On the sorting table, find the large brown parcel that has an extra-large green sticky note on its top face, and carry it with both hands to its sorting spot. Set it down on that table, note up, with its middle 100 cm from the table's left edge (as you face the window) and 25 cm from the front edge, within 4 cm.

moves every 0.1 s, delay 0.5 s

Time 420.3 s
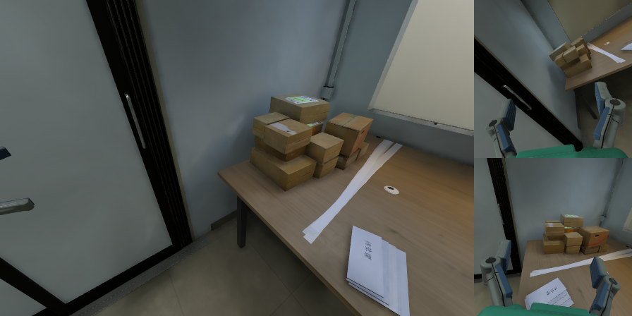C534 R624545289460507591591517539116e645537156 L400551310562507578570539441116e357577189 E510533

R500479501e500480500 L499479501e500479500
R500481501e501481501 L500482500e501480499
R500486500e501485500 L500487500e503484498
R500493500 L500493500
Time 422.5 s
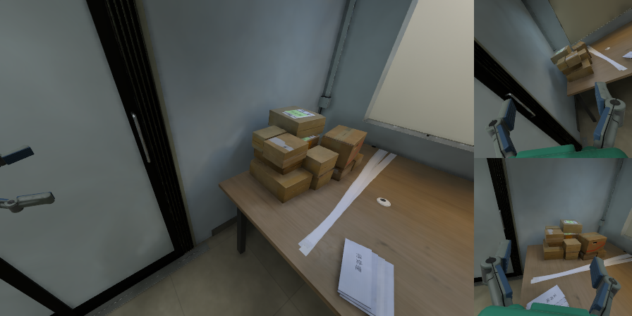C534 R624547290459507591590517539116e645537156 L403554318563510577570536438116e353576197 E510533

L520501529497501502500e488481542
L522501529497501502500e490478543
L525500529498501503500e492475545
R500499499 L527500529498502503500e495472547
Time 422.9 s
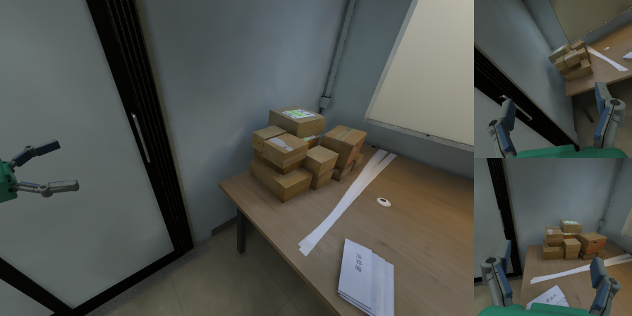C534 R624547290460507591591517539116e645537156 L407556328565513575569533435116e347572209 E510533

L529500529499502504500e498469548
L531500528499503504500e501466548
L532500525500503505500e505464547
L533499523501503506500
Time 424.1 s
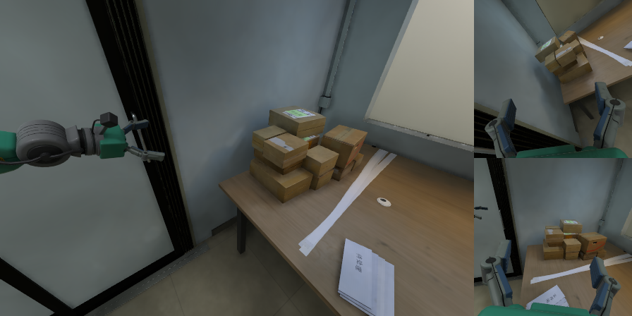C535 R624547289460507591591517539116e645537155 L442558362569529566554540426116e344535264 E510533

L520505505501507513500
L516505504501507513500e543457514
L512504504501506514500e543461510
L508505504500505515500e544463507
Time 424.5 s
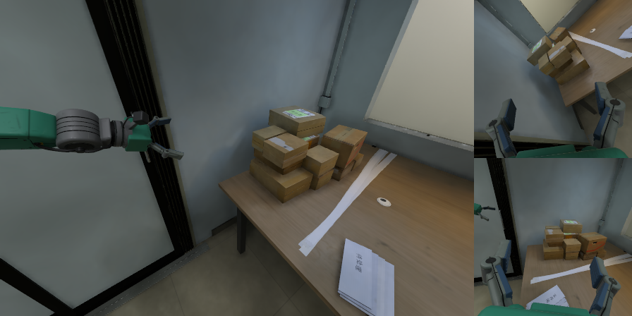C535 R624547289460507591591517539116e645537155 L454560368570537561541548423116e355516278 E510533

L505503504500505515500
L501502504500504515500
L497500504500503515500e544471499
L494499505500502515500e542475497
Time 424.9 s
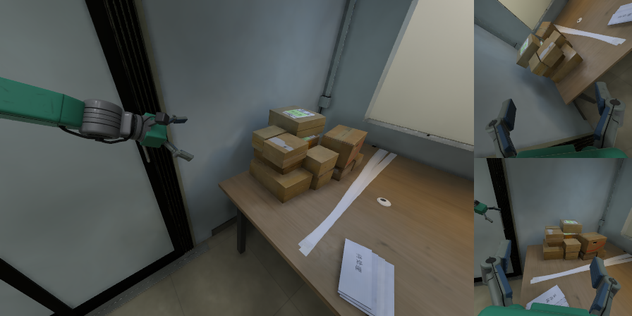C535 R624547289460507591591517539116e644537155 L462562370569549554523555420116e371498286 E510533

L492498505500501515500e541478496
L491496505501500515500e540480494
L490494505501499514500e537483493
L489493505501499513500e535486493
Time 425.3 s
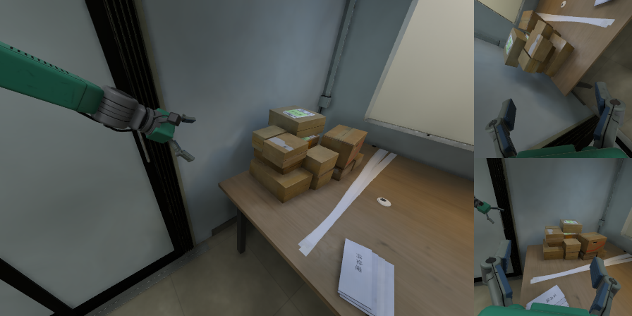C535 R624547289460507591590517539116e644537155 L464564372560563549506558419116e389483288 E510533

L489491504501499512500e532488493
L490491504501499511500e529490493
L490491503501498510500e526492494
L491492503501498508500
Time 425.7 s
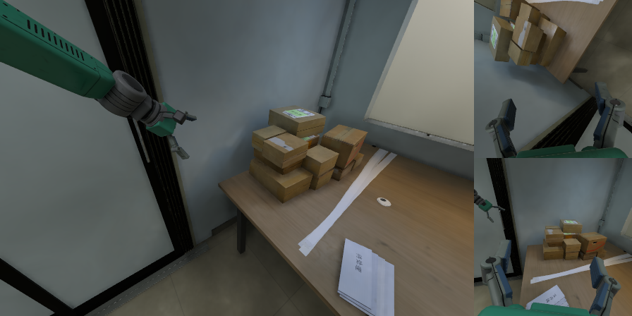C535 R624547289459507591590517539116e644537155 L461563375546574549492558419116e405474286 E510533

L492492502501498506500
L494494501501499505500
L496496501
L497497500500500502500
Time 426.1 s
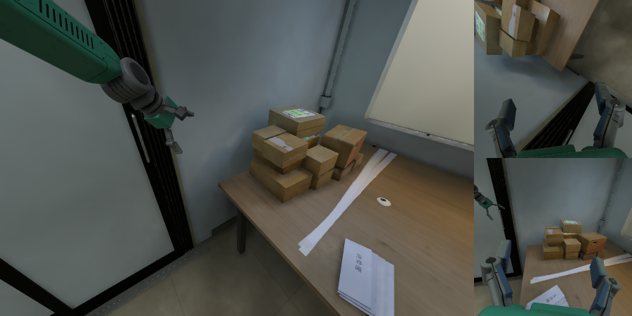C535 R623547289459507591590517539116e644537155 L457560377533580550484557419116e417469284 E510533

hold
hold
hold
hold
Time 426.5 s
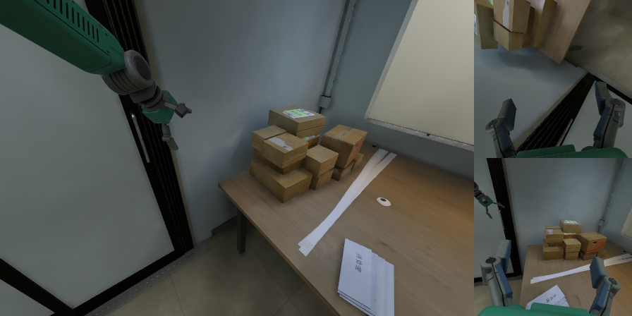C535 R623547289459507591590517539116e644537155 L455558378524582551480556420116e424467281 E510533

hold
L498498498
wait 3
B501501499
B505503495
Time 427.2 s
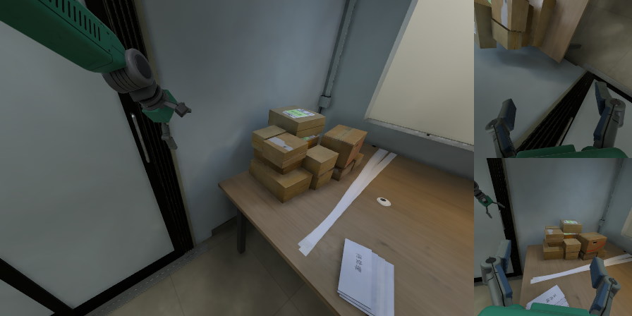C535 R623547289459507591590517539116e644537155 L454558378523583551480556419116e425466281 E510533

B512508488
B520513480
B528518473
L495501502 B536522466
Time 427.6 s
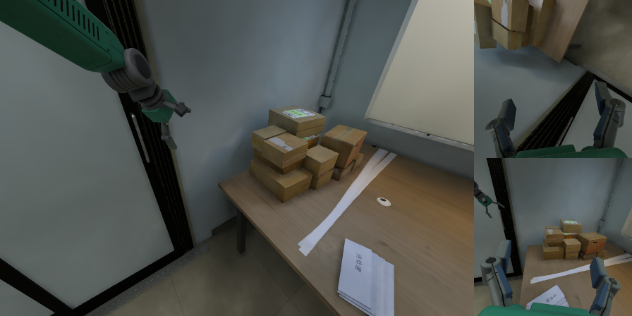C535 R623547289459507591590517539116e644537155 L454558378523583551480556419116e425466281 E510533

B543526459
B549529453
B553532449
B557534445
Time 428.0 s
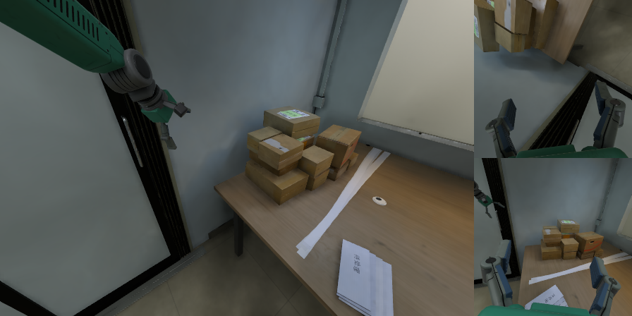C534 R623547290459507591590518539116e644537156 L454557378523583551480556420116e424466280 E510533

B561535442
B564536439
B564537439
B564537439
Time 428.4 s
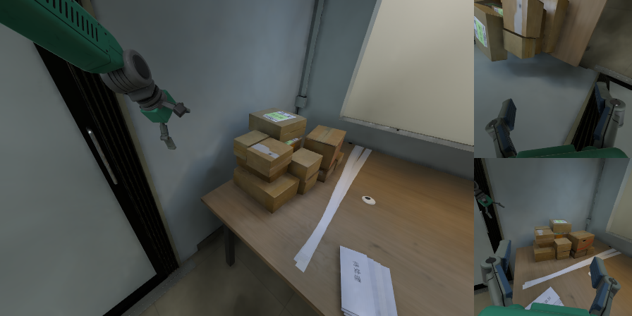C534 R622547289459507591590517539116e646537156 L453558378523583551480556419116e424466277 E510533

B562536441
B560535443
B556533446
B552531450
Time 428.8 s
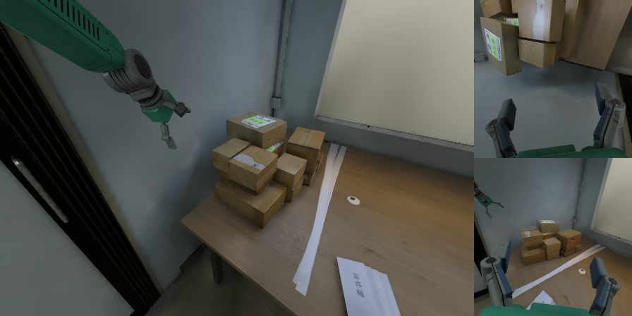C534 R623547289460507591591517539116e647537155 L454558378523583551480556419116e426466276 E510533

B545528456
B539524462
B532520468
B525515475
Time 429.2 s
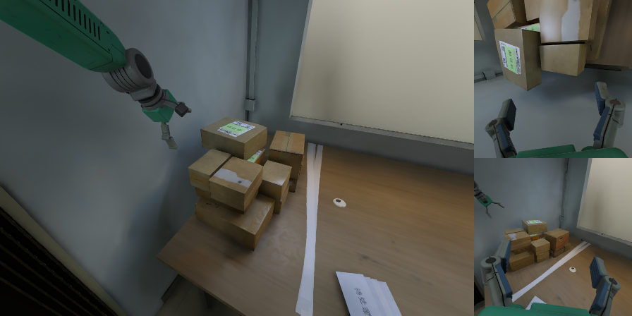C535 R624547289460507591591517539116e647537154 L455558378523583551480556419116e427466276 E510533

B517511484
B509505492
hold
hold
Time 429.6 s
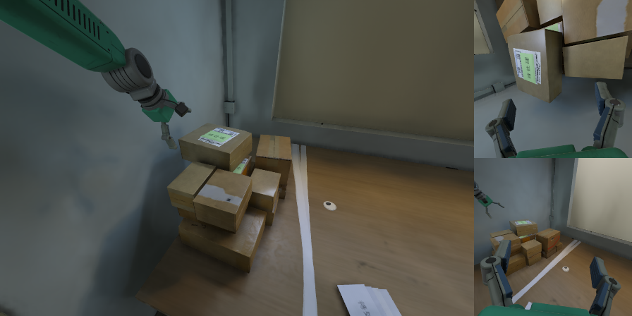C535 R624547289460507591591517539116e646537154 L455558378524583551480555419116e427466277 E510533

hold
hold
hold
hold
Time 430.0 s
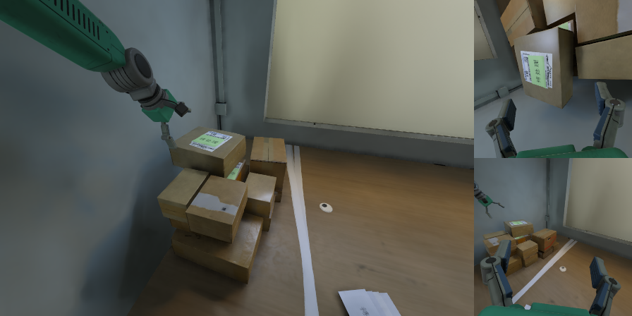C535 R624547289459507591591517539116e645537154 L455558378524583551480555419116e427466279 E510533

hold
hold
hold
hold
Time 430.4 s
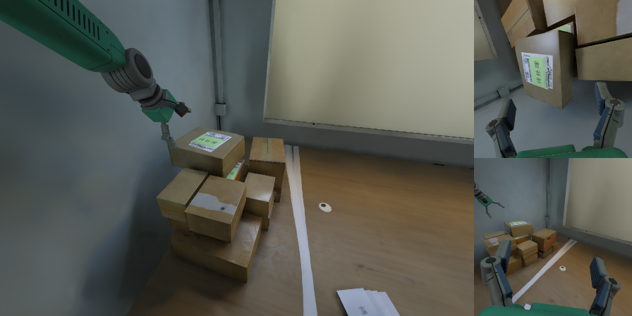C535 R624547289459507591590517539116e644537155 L455557378523583551480556419116e425466281 E510533

R500497505501500500496 L498499501500500500497
R500495513502501500489 L497500503500500500491
R501494527504501501500 L496501506
R501493540505502501485 L494503510500501500491
R500493550505502501500 L493503512
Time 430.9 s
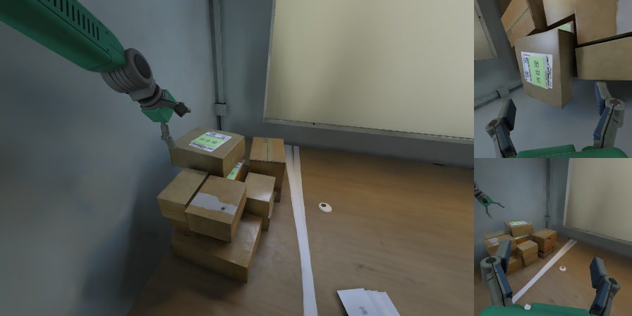C535 R623547289459507591590517539116e644537155 L454558378523583551480556419116e425466281 E510533

R496493554504502500492 L493503513500501500494
R490494556503502499500 L493503513501501500500
R487496553501503498492 L493503512501501501494
R486497540500502498500 L494502509
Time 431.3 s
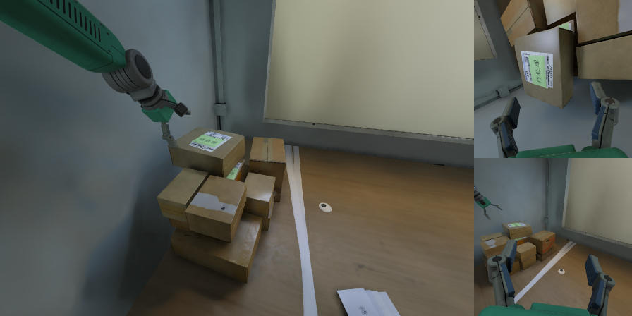C534 R624546295460504592591517539105e648539161 L454558380523583551480556419107e425467282 E510533

R488498525499501498500 L495500506
R490497517499501498500 L496499503
R491497516499501498500 L496499502500501500500
R491497518499501498500 L497500503
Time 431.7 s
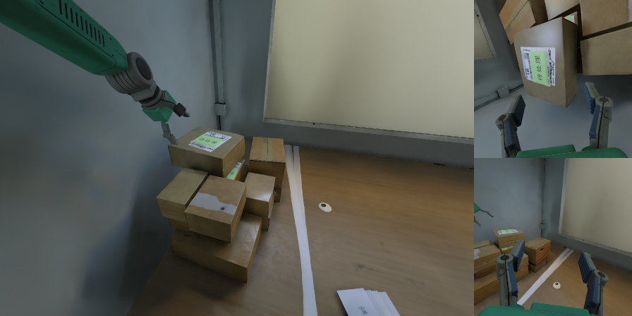C535 R622544317462499592591515538088e659544183 L451560385524583551478556420094e423470286 E510533

R486499525498500497492e502505533 L496501506500501500494
R476500536496499494500e501512548 L495502509e500505504
R466502543495499492484 L493503512501501500488e497509512
R460504545494498491500 L493503513
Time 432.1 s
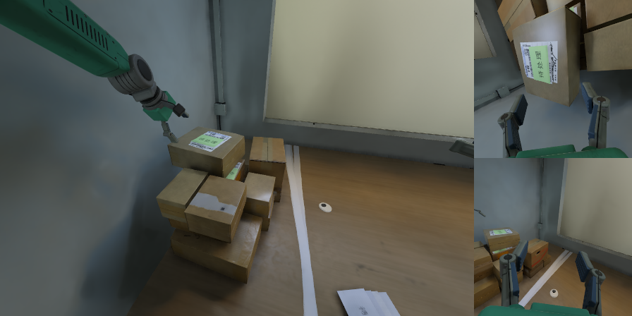C535 R617544330463500593592513536080e662544198 L450561388523583551477556420088e423472288 E510533

R458502541494498489477 L492504513500501500489
R455502536493498487500 L493502511
R452503532493497486493e482497560 L493502511500501500494
R450504529493497485500 L494502511
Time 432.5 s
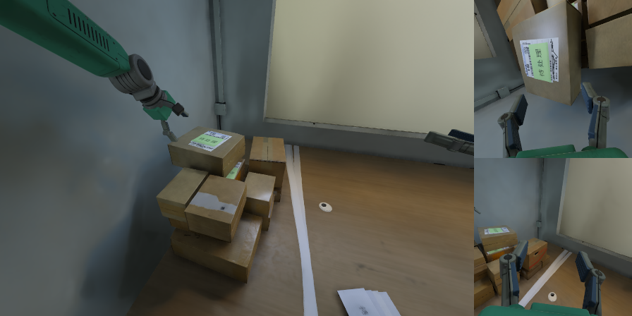C535 R612543341464504593593509536080e663545212 L448561391524583551476555420088e422474291 E510533

R449505526493496485492 L494503512501501500494
R448505522493496484500 L494503511
R449505516493495483493 L493502510501501501495
R450505512493494482500 L494501510
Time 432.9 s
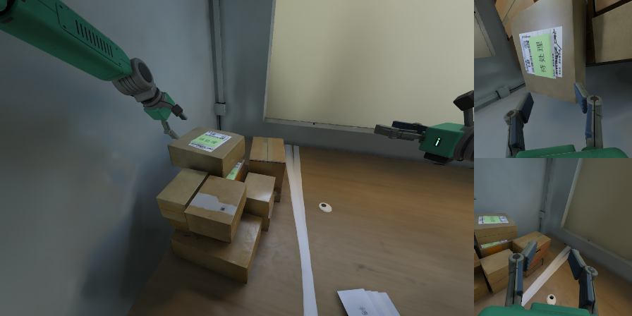C535 R595546358462518591592499539055e659547236 L446564396524583550475556421070e420477294 E510533

R453505508493494482494e467483540 L494502510500501500496
R455505505494495482500 L495502510500501500500
R457506503494495482494 L494502510500501500495
R459506501494494483500 L495501509
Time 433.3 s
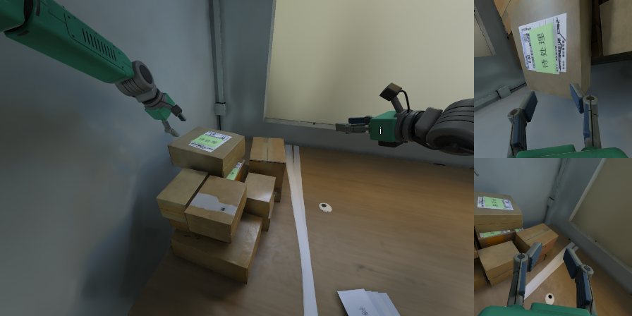C535 R575549369463535586588484545040e649543258 L444565401525583550474556421058e419481298 E510533

R461507500494494483494 L494502509501500500494
R463508501494494482500 L495502510501501501500
R464509504494494482495e456488526 L495502511501501501493
R464511507494494483500e452492526 L495503512
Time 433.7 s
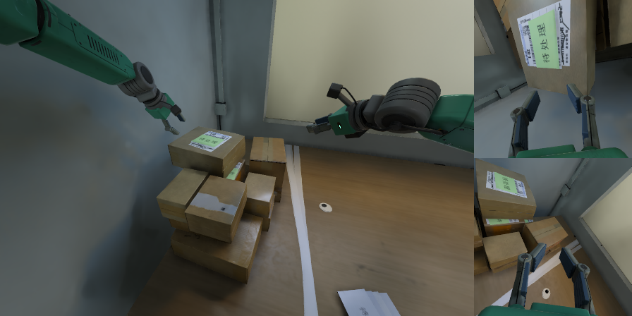C535 R555552373467551579577467554027e636535274 L442566406525583550472556422049e418485301 E510533

R462514511494495483500e446494525 L494503514500501500491
R460516516495495483500e439496524 L493504517500502500500
R459519522495495485491e434503522 L491505519501502501490
R459520528497495488500e433511518 L491505520
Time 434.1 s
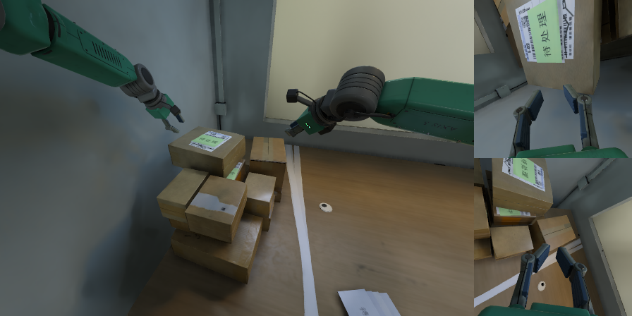C535 R539556373476565572562454563014e621527285 L440568410525583550471556422038e418489304 E510533

R465521532498496493500 L492504519501501501495
R472520533500498497500 L494504517
R482515528 L496502514501501500495
R489511518503500500500 L498501509501501500500
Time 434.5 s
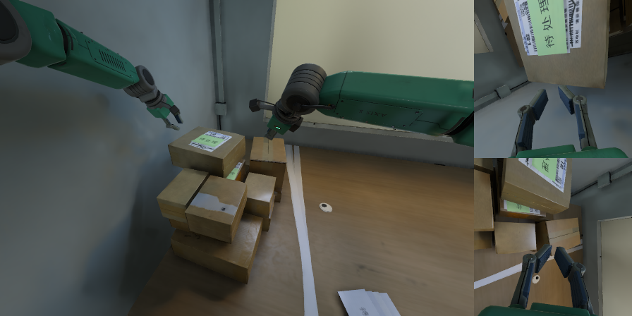C535 R524562378488575565544446572009e600524294 L437570417525583550469555423021e417496309 E510533

R496505509 L499499503
R500501503
R502498499501500501500
hold
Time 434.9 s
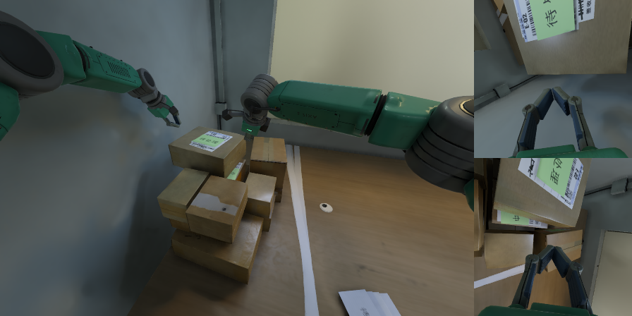C535 R509571391494579561533444576000e575529299 L434573425525583550467556423003e419507314 E510533

hold
hold
hold
R502497497 L501498497
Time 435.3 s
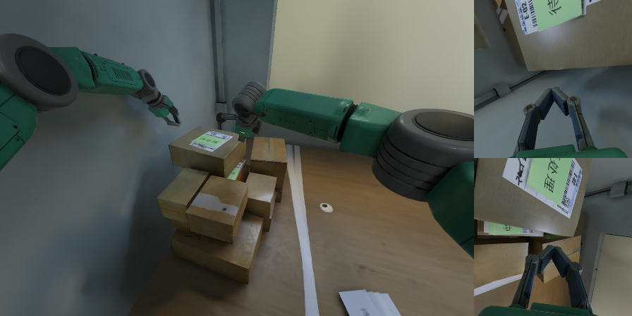C535 R505574396494578562533443575000e566532299 L433574428526583550467556424000e419512316 E510533

L502497497
R502497497
hold
L501498497
hold
